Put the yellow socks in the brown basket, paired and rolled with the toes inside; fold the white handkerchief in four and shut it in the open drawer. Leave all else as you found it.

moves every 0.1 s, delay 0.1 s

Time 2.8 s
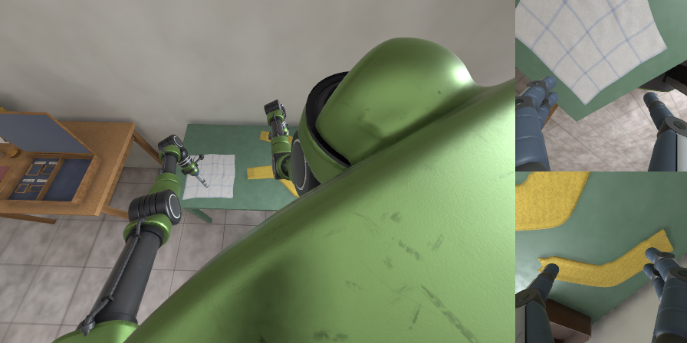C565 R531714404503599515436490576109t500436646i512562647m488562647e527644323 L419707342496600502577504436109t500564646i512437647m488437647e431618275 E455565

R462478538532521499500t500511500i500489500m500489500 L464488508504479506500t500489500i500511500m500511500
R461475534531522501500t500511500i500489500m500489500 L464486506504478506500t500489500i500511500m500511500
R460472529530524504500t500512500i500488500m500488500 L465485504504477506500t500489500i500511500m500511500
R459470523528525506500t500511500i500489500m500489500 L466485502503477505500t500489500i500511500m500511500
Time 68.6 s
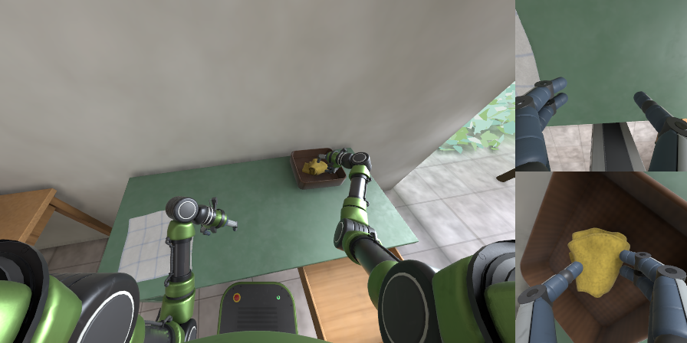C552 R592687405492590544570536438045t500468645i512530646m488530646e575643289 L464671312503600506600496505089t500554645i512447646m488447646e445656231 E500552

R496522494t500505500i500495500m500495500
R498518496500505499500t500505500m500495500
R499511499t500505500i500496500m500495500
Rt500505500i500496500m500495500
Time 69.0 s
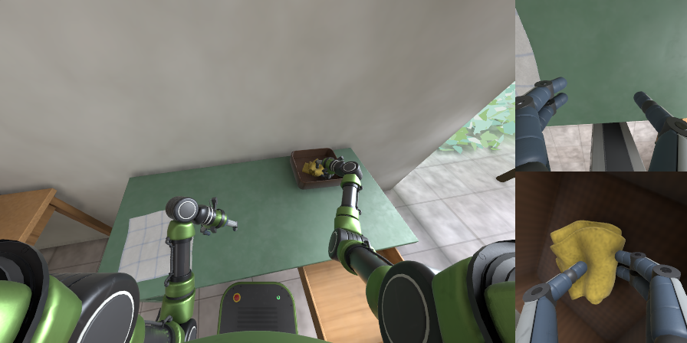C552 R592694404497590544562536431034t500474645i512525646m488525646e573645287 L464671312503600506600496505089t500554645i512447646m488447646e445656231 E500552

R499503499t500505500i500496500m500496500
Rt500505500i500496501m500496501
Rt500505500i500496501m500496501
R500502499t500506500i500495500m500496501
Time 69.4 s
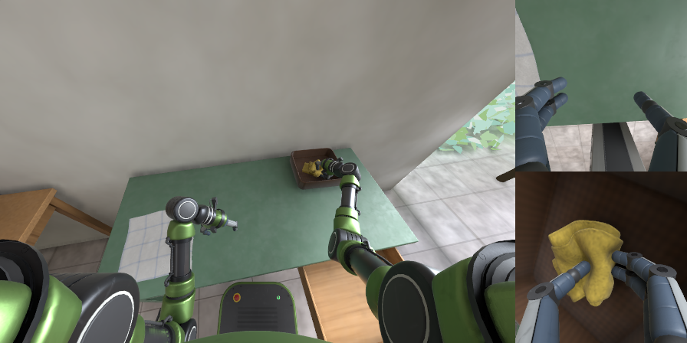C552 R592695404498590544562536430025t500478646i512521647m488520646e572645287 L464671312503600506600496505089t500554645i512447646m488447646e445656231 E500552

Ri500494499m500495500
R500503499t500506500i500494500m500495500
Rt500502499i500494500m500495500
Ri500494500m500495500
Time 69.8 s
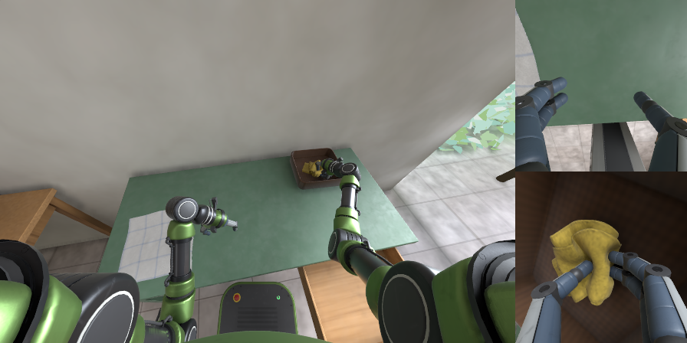C552 R592695404498590545562536430018t500481647i512517647m488515647e572645287 L464671312503600506600496505089t500554645i512447646m488447646e445656231 E500552

Ri500493499m500495500
R499503499i500493499m500494500
Rt500502500i500493500m500494500
R499500499t500502499i500494499m500494499
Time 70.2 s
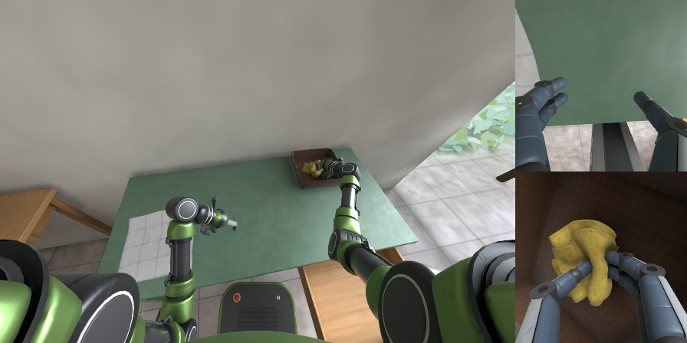C552 R592695404498589545562536430015t500479646i512512647m488511647e572645287 L464671312503600506600496505089t500554645i512447646m488447646e445656231 E500552

R497488500496497496500i500493499m500493499
R495474502492495491500t500502499i500492499m500493499
R491463506488492486500
R487460508486490483500i500493499m500493499
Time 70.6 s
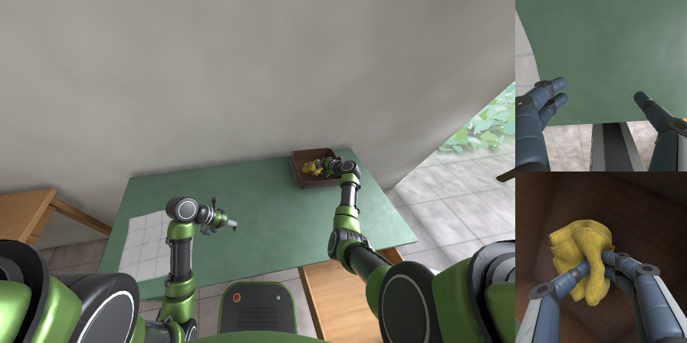C552 R591691404502592540566529431012t500478646i512507648m488507647e572643290 L464671312503600506600496505089t500554645i512447646m488447646e445656231 E500552

R482466510484489481500t500504499i500496498m500496498
R478475512483488480500t500509498i500493497m500494497
R475490514482488479500t500513496i500491495m500491495
R474503516482488479500t500514495i500490495
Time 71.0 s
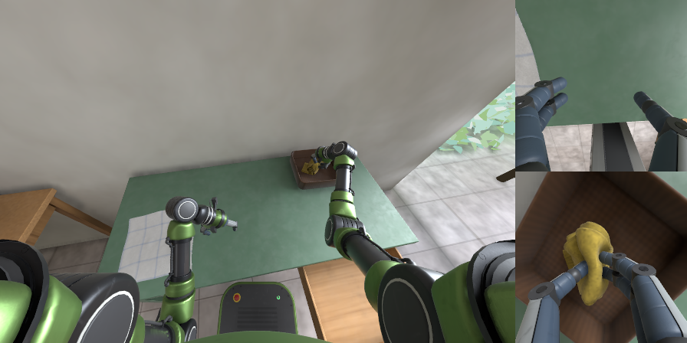C552 R585681408518595524578501438009t500479646i512505647m488505647e568636302 L464671312503600506600496505089t500554645i512447646m488447646e445656231 E500552

R476518514482489480500m500490495
R479526512484490482500
R486522506490493488500
R493511502495496494500
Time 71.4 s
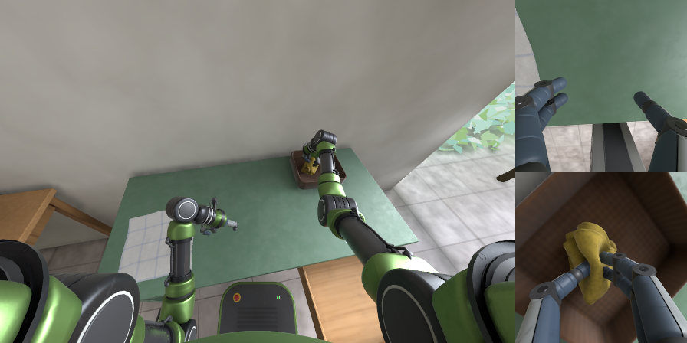C552 R578687412538592508582471451008t500481645i512506647m488505647e562624314 L464671312503600506600496505089t500554645i512447646m488447646e445656231 E500552

hold
R500500499
R500500499
hold
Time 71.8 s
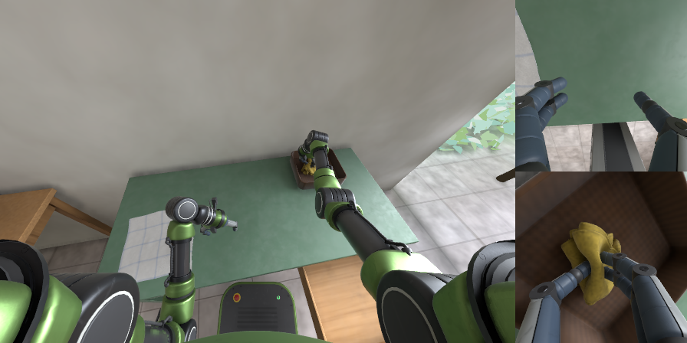C552 R577689413541591506582467454008t500481645i512506647m488506647e562623315 L464671312503600506600496505089t500554645i512447646m488447646e445656231 E500552

R498499500t500508497i500493496m500493496
R494498502t500497500i500509500m500509500
R490493503500499501500t500485501i500523500m500523500
R488486504500497503500t500481501i500528500m500528500
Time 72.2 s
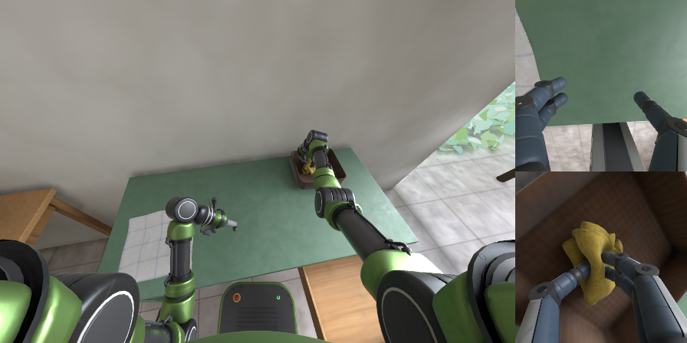C552 R576688413540591507582467454020t500477645i512514647m488514647e561623316 L464671312503600506600496505089t500554645i512447646m488447646e445656231 E500552

R490477503500494508500t500482500i500528498m500527499
R493468502500491513500t500491500i500516499m500516499
R499463500500489518500i500507499m500507499
R504462498500487521500i500501500
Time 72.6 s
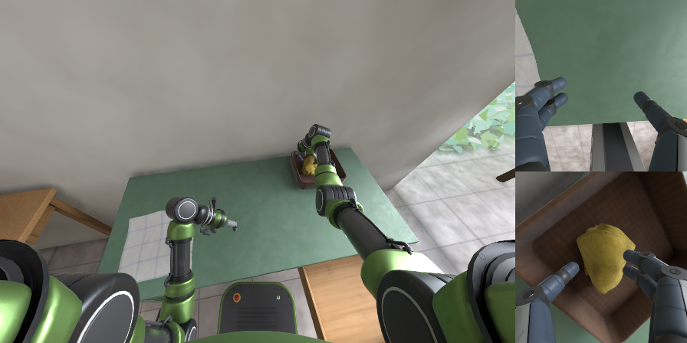C552 R573679415528596509590478461061t500460646i512538646m488538647e564622316 L465671312503600506600496505089t500554645i512447646m488447646e446656231 E500552

R506469497500488518500
R505481498500492512500
hold
R499497499
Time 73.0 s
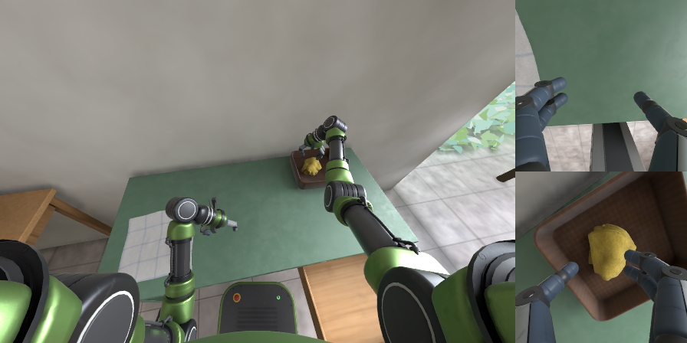C552 R574672414511599512596493471061t500460646i512538646m488538646e569619318 L464671312503600506600496505089t500554645i512447646m488447646e445656231 E500552

hold
hold
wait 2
R501500498
hold
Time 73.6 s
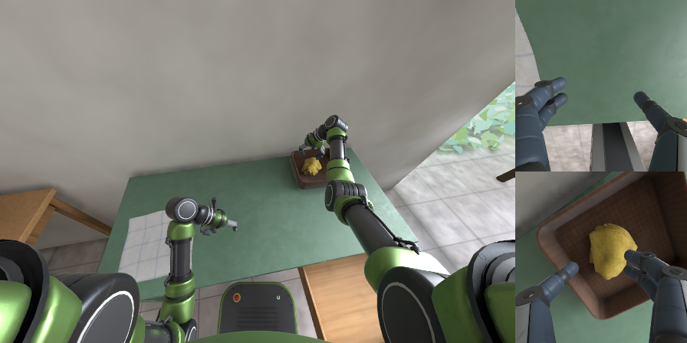C552 R574672414510599512596493471061t500460646i512538646m488538646e569619318 L464671312503600506600496505089t500554645i512447646m488447646e445656231 E500552

hold
hold
R476499490499499500500t500496500i500504500m500504500
R453499481498497501500t500488500i500513500m500513500
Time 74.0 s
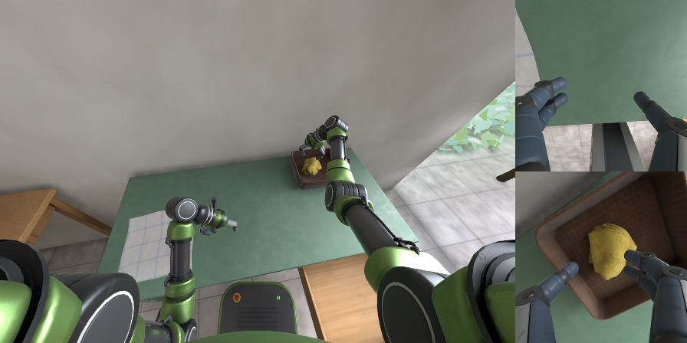C552 R572672414510599511596493472062t500460646i512539646m488539646e569620317 L464671312503600506600496505089t500554645i512447646m488447646e445656231 E500552

R434499474498495501500t500486500i500514500m500514500
R429498473498495502500
R428498472498495502500
R428499472497495502500
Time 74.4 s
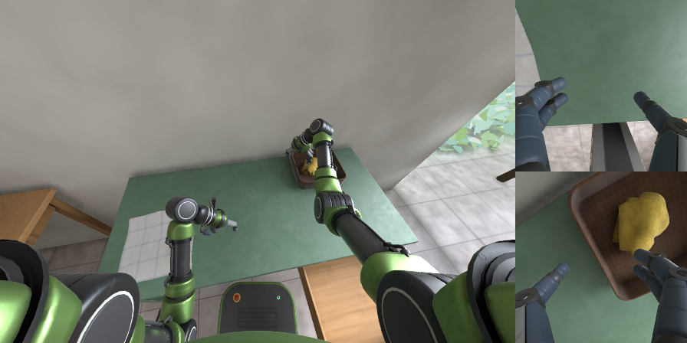C552 R550671405508599510597494477088t500447646i512552646m488552646e559629311 L465671312503600506600496505089t500554645i512447646m488447646e446656231 E500552

R429499472497494502500
R429499473497494502500
R429499472497494502500
R428499472498495502500
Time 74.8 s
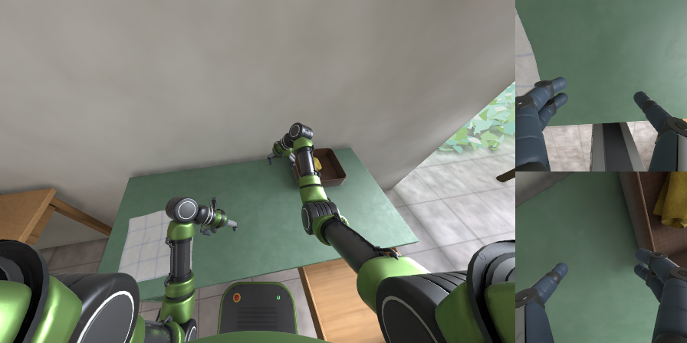C552 R526671396506600507599495484089t500446646i512552646m488552646e549633306 L464671312503600506600496505089t500554645i512447646m488447646e445656231 E500552

R428499472498495502500
R429499472498495502500
R429498473497495502500
R429499473497494502500
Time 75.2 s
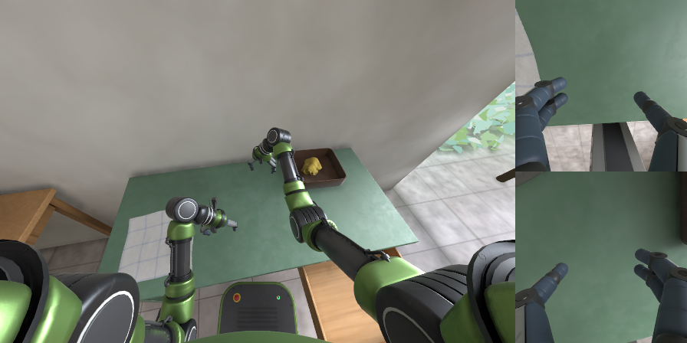C552 R501671387504600504599497490089t500446646i512552646m488552646e539635302 L465671312503600506600496505089t500554645i512447646m488447646e446656231 E500552

R429499473497494502500
R429499472498495502500
R429498472498495503500
R434498473498495502500
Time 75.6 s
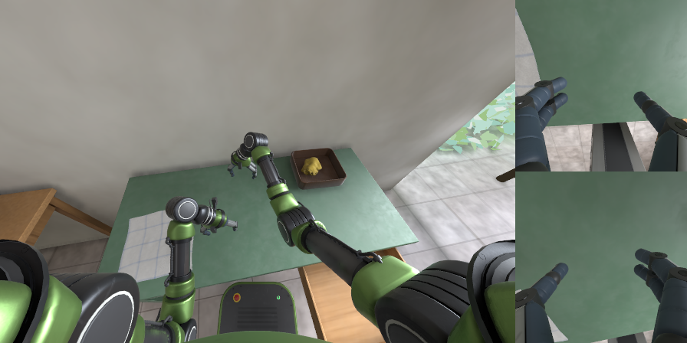C552 R477671378502600502600498496089t500446646i512552646m488552646e529633300 L465671312503600506600496505089t500554645i512447646m488447646e446656231 E500552

R453499481498496502500
hold
R493499496
hold
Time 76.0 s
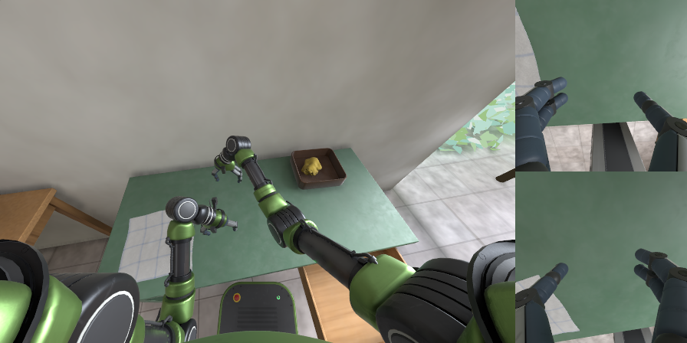C552 R465671374500600500600500500089t500446646i512552646m488552646e524631300 L465671312503600506600496505089t500554645i512447646m488447646e446656231 E500552

hold
hold
hold
hold
R502499500
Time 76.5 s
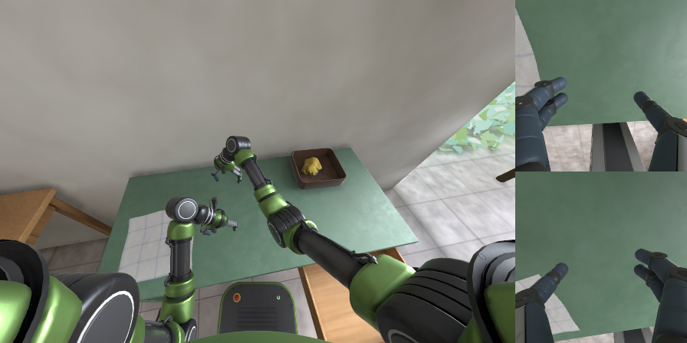C552 R465671374500600500600500500089t500446646i512552646m488552646e524631300 L465671312503600506600496505089t500554645i512447646m488447646e446656231 E500552

hold
hold
hold
hold
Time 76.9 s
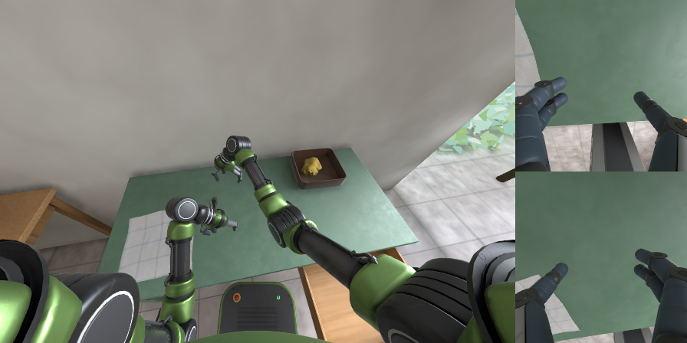C552 R465671374500600500600500500089t500446646i512552646m488552646e524631300 L465671312503600506600496505089t500554645i512447646m488447646e446656231 E500552

B499503501
B496512506
B491524512
B486536518
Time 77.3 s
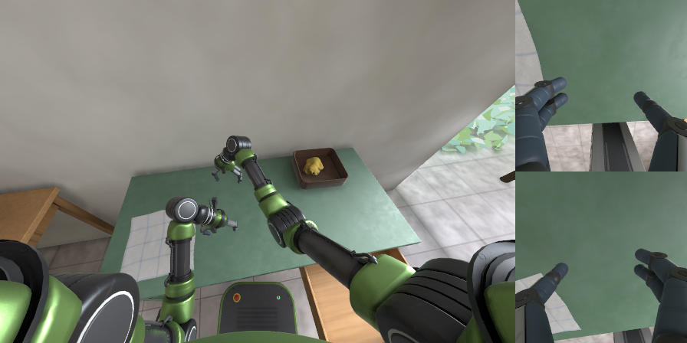C552 R464671373499600499600501500089t500446646i512552646m488552646e522631299 L463671311503600506600497505089t500554645i512447646m488447646e443656230 E500552

B481546523
B478553526
B477557528
B477558529
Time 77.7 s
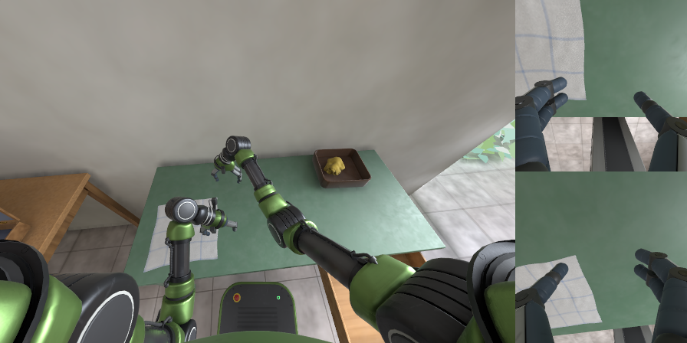C552 R465671374500600500600500500089t500446646i512552646m488552646e525631300 L465671311504600506600496505089t500554645i512447646m488447646e446656231 E500552

B477555529
B479550526
B483543522
B487534517
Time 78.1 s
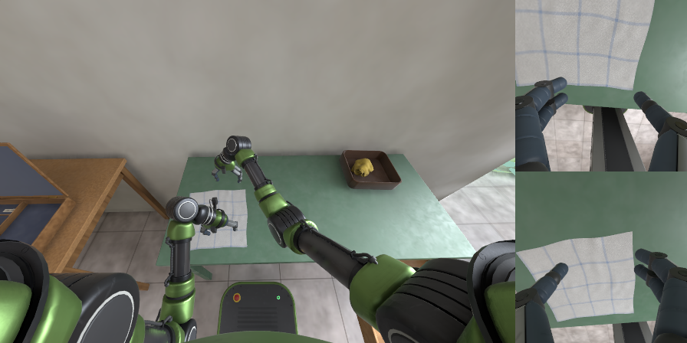C552 R466671374500600500600500500089t500446646i512552646m488552646e526631300 L465671312504600506600496505089t500554645i512447646m488447646e447656231 E500552

B491522511
B496510505
hold
hold
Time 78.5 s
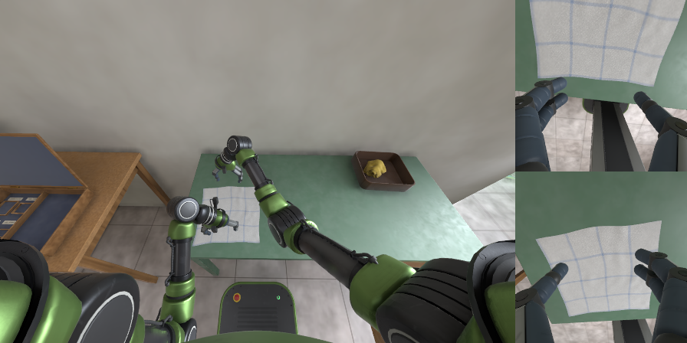C552 R466671374500600500600500500089t500446646i512552646m488552646e526631300 L466671312504600506600496505089t500554645i512447646m488447646e447656232 E500552

hold
hold
hold
hold
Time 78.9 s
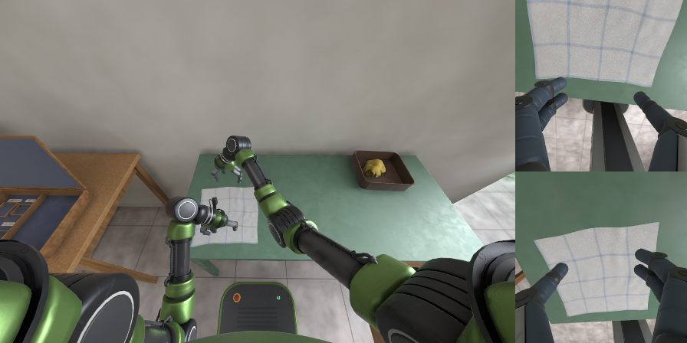C552 R465671374500600500600500500089t500446646i512552646m488552646e524631300 L465671312503600506600496505089t500554645i512447646m488447646e446656231 E500552

hold
hold
hold
R501499499 L501499499
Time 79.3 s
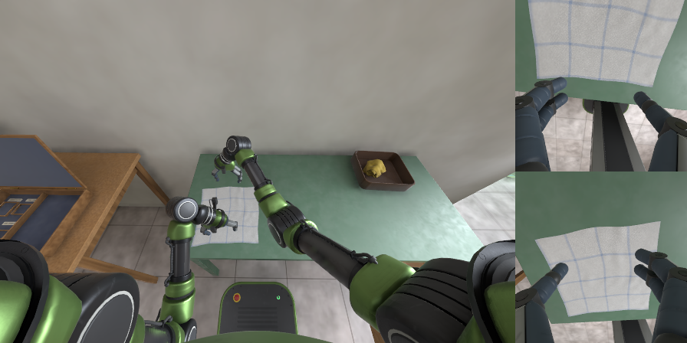C552 R465671374500600500600500500089t500446646i512552646m488552646e524631300 L465671312503600506600496505089t500554645i512447646m488447646e446656231 E500552

hold
hold
R499513499t500504500i500494500m500495500 L500514500499501501500t500494500i500505500m500505500
R497528499500499500500 L499528502498501502500
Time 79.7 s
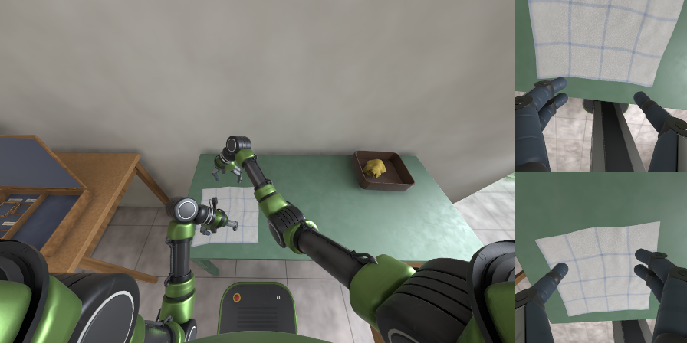C552 R465672374500600500600500500088t500447646i512552646m488552646e524631300 L465672312503600506600496504088t500553645i512448646m488448646e446656231 E500552

R495541499t500504500m500495500 L499541503497501502500i500505500m500505500
R494544500501498500500t500504500i500494500m500495500 L498545503497501502500t500494500i500505500m500505500
R495544499t500504500i500495500m500495500 L498544502497502502500t500494500i500505500m500505500
R496540499t500505500i500495500m500495500 L499541502497502502500i500505500m500505500
